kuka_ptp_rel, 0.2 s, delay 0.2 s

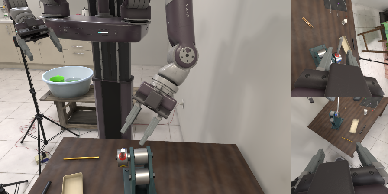R joints 18 0 55 129 -74 -51 5, 305 -90 1166, 38 66 -64, 79 -59 -14, 94. L joints 27 63 5 89 -98 -37 73, 555 296 1051, 47 -43 -77, -20 -90 38, 42. Torso joints 940. Camera 929 380 1351, -88 -14 -46, -17 98 3

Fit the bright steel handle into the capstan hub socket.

R: PTP_REL {A1 -0.10, A2 0.05, A3 -0.04, A4 -0.07, A5 0.05, A6 0.03, A7 0.10}
L: PTP_REL {A1 0.00, A2 0.20, A3 -0.06, A4 -0.24, A5 -0.15, A6 -0.04, A7 0.18}
